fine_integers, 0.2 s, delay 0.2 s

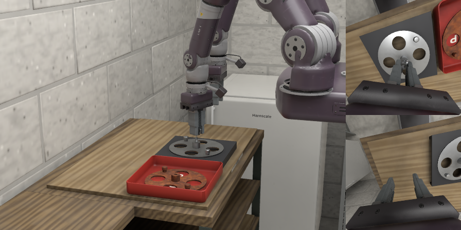R 392 -215 141, -1 1 -100, 0 100 1, 50. L 398 5 96, -1 1 -100, 46 89 0, 16. Base. Camera -52 1535 601, 31 -91 -27, -95 -32 -1
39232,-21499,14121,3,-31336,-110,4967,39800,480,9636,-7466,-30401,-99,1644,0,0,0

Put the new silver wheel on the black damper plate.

39234,-21412,14101,9,-31328,-39,4967,39949,341,9198,-7471,-30449,4,22,11,14,0
